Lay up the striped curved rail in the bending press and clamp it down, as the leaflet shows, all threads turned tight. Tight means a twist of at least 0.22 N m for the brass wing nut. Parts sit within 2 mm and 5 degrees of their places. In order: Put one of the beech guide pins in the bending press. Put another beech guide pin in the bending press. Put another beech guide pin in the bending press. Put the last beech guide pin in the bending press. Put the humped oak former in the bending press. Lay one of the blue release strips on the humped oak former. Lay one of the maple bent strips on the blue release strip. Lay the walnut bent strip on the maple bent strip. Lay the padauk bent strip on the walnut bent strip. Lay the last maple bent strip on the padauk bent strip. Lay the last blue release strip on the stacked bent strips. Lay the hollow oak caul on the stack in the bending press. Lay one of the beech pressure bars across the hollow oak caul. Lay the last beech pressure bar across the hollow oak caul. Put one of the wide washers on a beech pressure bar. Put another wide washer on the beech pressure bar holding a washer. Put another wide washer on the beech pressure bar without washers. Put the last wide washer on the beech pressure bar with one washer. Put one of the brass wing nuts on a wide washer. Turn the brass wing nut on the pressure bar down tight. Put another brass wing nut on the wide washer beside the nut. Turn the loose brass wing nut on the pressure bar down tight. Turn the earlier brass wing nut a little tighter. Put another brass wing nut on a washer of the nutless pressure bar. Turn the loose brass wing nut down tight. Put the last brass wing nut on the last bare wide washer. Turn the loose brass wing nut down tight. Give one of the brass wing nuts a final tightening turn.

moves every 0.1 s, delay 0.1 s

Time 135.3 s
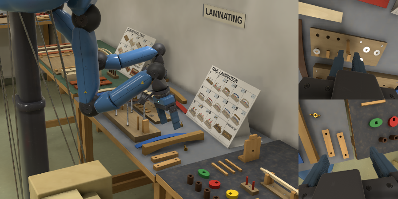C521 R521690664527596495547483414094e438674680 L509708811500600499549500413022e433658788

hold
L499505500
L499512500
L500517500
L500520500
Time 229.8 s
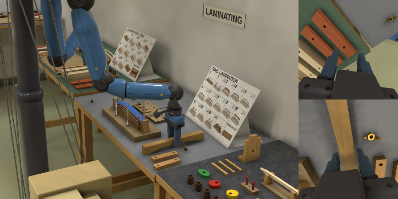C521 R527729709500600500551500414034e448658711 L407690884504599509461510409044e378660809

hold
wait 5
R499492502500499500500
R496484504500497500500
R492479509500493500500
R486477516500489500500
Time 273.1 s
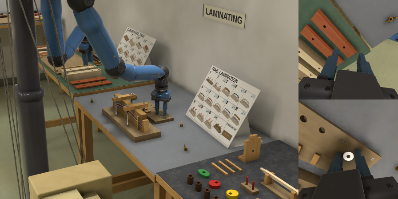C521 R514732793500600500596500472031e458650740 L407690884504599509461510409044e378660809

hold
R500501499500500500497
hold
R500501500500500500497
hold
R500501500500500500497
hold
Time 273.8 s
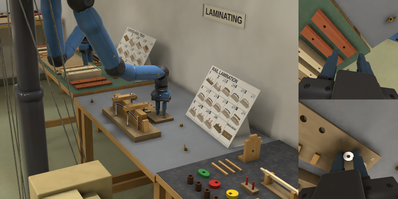C521 R514732793500600500596500472023e458650740 L407690884504599509461510409044e378660809

hold
R499492499
R497483497
R492475491
R485469484
R478466476
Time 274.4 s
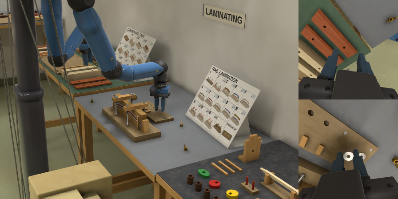C521 R511724790500600500596500472023e455653737 L407690884504600509461510409044e378660809

R474464471
R472464470
R472465470
R472466470
R473468471500500500500
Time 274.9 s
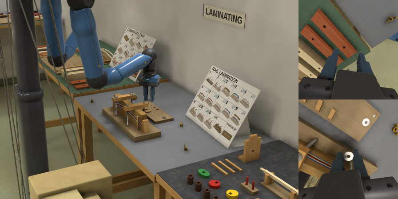C521 R497704774501600500596499472023e440659722 L407690884504600509461510409044e378660809

R476476474501500499500
R479486477502500498500
R480494478502500498500
R481498479
R481499479499500501500
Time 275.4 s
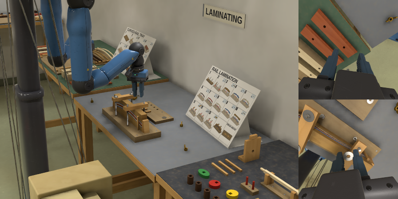C521 R483694760504600504596497472023e423660707 L407690884504599509461510409044e378660809

R481500479498500502500
R480502479497500503500
R481505480
R486508485499500501500
R492510492499500501500
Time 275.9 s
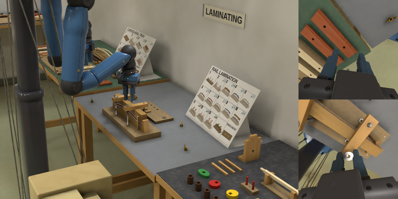C521 R474696750501600501596499472023e415659700 L407690884504600509461510409044e378660809

R497507497
hold
hold
R500500500
R500501500
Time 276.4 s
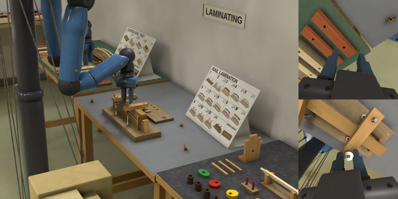C521 R472698748500600500596500472023e413658698 L407690884504600509461510409044e378660809

R500504500
R500507500
R500509500
R500509500
R500505500
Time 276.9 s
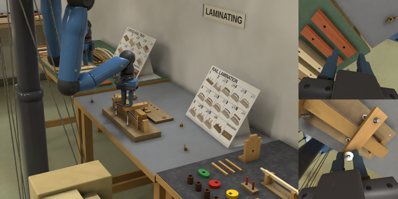C521 R472702748500600500596500472023e412658698 L407690884504599509461510409044e378660809

hold
R500500500
hold
R500500500500500500511
hold
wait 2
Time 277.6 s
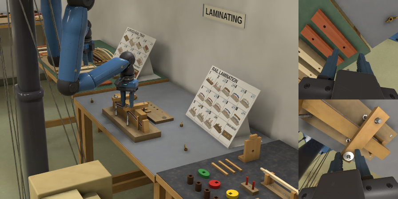C521 R472703748500600500596500472034e412658698 L407690884504599509461510409044e378660809

hold
hold
R501492500
R503484502
R508482506
R513484510501500499500
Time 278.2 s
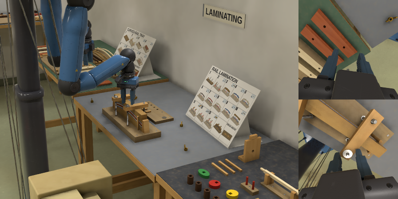C521 R473698749500600500596500472034e413659699 L407690884504599509461510409044e378660809

R518489514502500498500
R521495516502500498500
R523499518502500498500
R524500518
R522501517499500500500
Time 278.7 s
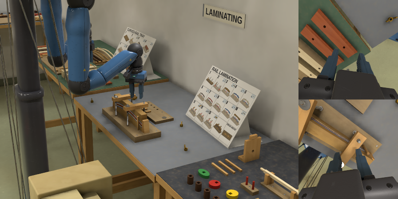C521 R485695757503600503596498472034e422660707 L407690884504599509461510409044e378660809

R521503516498500502500
R525508519498500502500
R529514522499500502500
R530523523499500501500
R529532522
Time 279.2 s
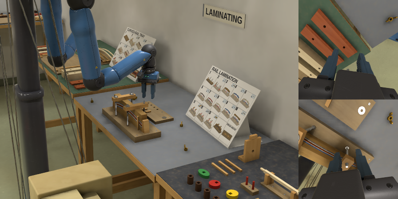C521 R499700768500600500596500472034e437660718 L407690884504599509461510409044e378660809

R528536522
R528536521
R525533519
R521529516
R516521512
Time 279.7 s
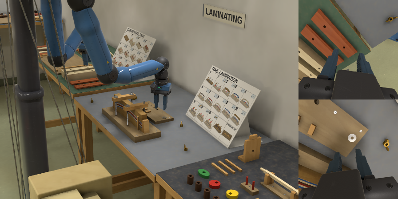C521 R514719780499600499596500472034e451656729 L407690884504599509461510409044e378660809

R510513508
R504506503
hold
R500500499
hold
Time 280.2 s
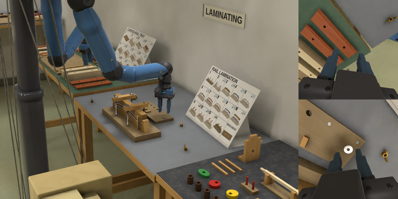C521 R518724782500600500596500472034e456653734 L407690884504599509461510409044e378660809

R500501500
R500504500
R500509500
R500513500
R500515500
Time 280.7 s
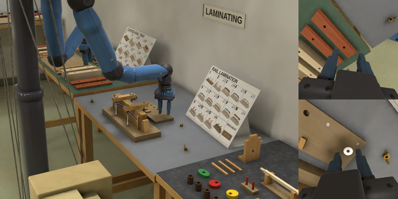C521 R518727783500600500596500472034e456653734 L407690884504599509461510409044e378660809

R500513500
R500509500
R500504500
hold
R500501500500500500497
hold
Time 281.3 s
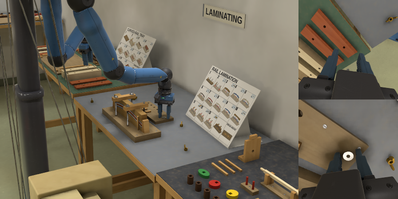C521 R518732782500600500596500472034e458652735 L407690884504599509461510409044e378660809

hold
hold
R500501500500500500497
hold
R500501500500500500497
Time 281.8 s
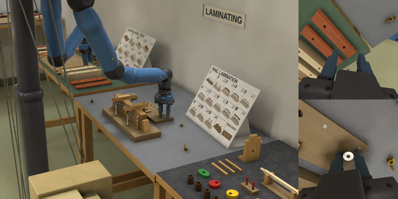C521 R518732783500600500596500472028e458652735 L407690884504599509461510409044e378660809

hold
R500501500500500500497
hold
R500501500500500500497
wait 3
R499493499
R497484498
R493474493
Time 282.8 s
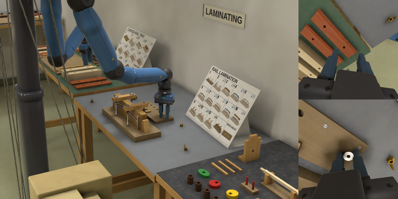C521 R518730782500600500596500472023e456653734 L407690884504600509461510409044e378660809

R486467487
R481463482
R477461479
R476460478
R476460477
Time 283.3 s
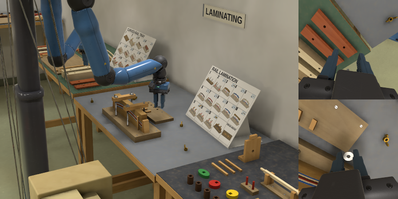C521 R508711774501600500596500472023e444658724 L407690884504599509461510409044e378660809

R475464476
R474471476
R476483478
R480495482
R486505488
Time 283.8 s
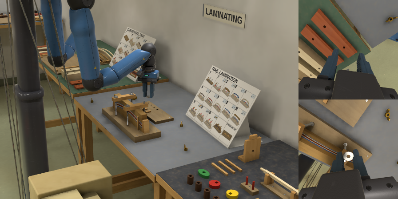C521 R495696762501600500596500472023e433660715 L407690884504600509461510409044e378660809

R493510493
R497507497
hold
hold
R500500500
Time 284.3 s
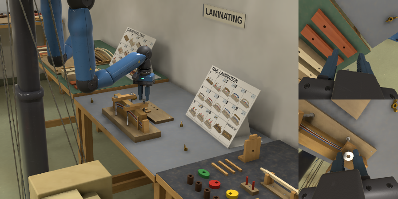C521 R492698759500600500596500472023e430660713 L407690884504599509461510409044e378660809

R500501500
R500504500
R500507500
R500509500
R500509500
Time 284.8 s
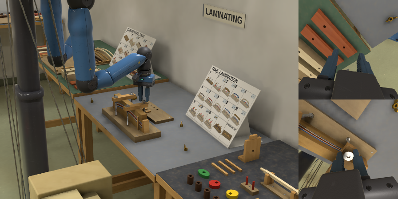C521 R492700759500600500596500472023e430661712 L407690884504599509461510409044e378660809

R500505500
hold
hold
R500500500500500500511
hold
hold
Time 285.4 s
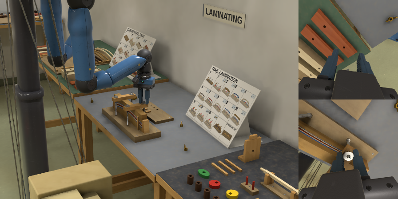C521 R492703759500600500596500472023e429661712 L407690884504599509461510409044e378660809

hold
hold
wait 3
R500492499500500500497
R502484497
R506482493501498499500
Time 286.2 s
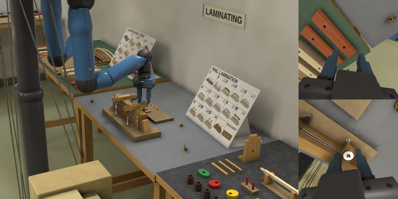C521 R492702759500600500596500472034e429661712 L407690884504599509461510409044e378660809

R510484489501497498500
R511490487501497498500
R511497487501496498500
R512502485499496500500
R514506481498496502500
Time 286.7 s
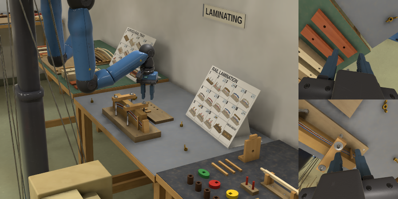C521 R497695753503600502597498477031e430660712 L407690884504599509461510409044e378660809

R520512475498494502500
R525517470499492501500
R529519466499491500500
R530521464499491500500
R530521463500491500500
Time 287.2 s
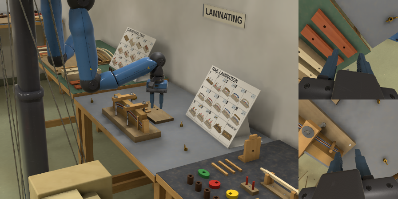C521 R509702738500600500599500490031e435660713 L407690884504600509461510409044e378660809

R530521463500490499500
R530521464499490499500
R530521464499491499500
R530521464500491499500
R530520464500491499500
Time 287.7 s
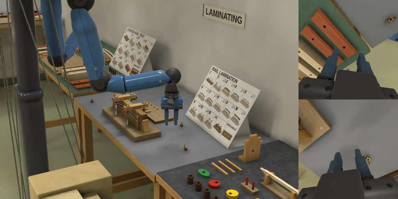C521 R526714718499600500600501508031e446659712 L407690884504599509461510409044e378660809

R528518467499492499500
R524516472499493499500
R517511480499494499500
R511506487
R505503494500499500500
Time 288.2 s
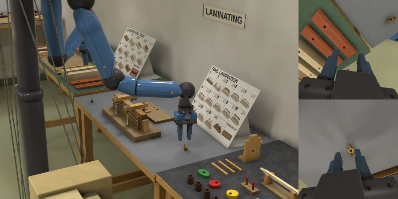C521 R539724701500600500597500523031e460655708 L407690884504599509461510409044e378660809

R501501499500499500500
hold
hold
R500505500
R500512500
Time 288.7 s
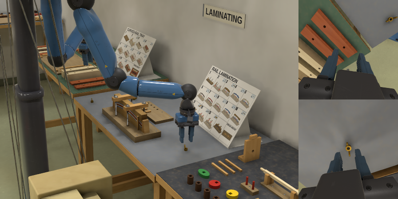C521 R540725700500600500597500524031e462654707 L407690884504599509461510409044e378660809

R500518500
R500521500
R500518500
R500512500
R500506500
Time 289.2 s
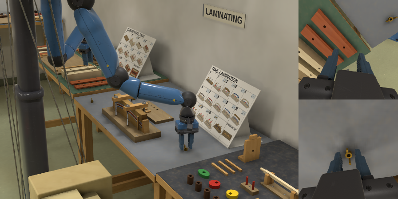C521 R540735700500600500597500524031e465653707 L407690884504599509461510409044e378660809

hold
hold
R499499500500500500469
hold
R500500500
hold
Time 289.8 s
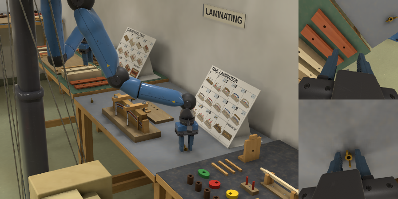C521 R540736700500600500597500524024e465653707 L407690884504599509461510409044e378660809

hold
hold
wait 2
R499493501
R497485503500501500500
R490480507500503500500
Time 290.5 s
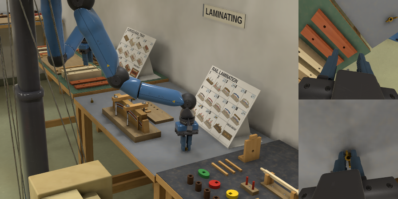C521 R540735700500600500597500524015e464653707 L407690884504599509461510409044e378660809

R482478512500506500500
R473477518500509500500
R467475523500510500500
R464475524500511500500
R464476525501512501500
